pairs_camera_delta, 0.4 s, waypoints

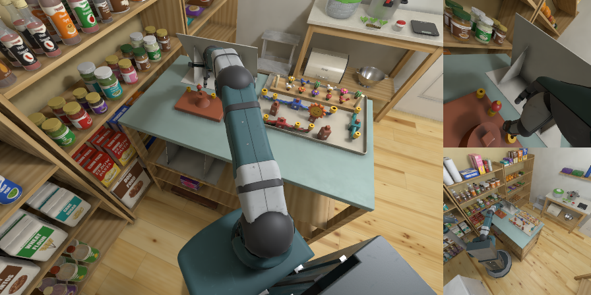R -81 -333 1031, -18 57 80, 4 -81 59, 27, tips 15 18 124, 15 76 125, 6 44 74. Base. Head -29 54. Camera 768, 0 -58 -81

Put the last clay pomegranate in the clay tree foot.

position x=+140 y=+33 z=-29 rotation rx=+4.3 ry=+5.5 rz=+14.1 grip=-1 thumb thumb_x=+0 thumb_y=+0 thumb_z=+0 index index_x=+0 index_y=+1 index_z=+0 middle middle_x=+0 middle_y=+0 middle_z=+0 | base forward=+0 left=+0 turn_left=+0.0 | head pan=+0.1 tilt=+0.0
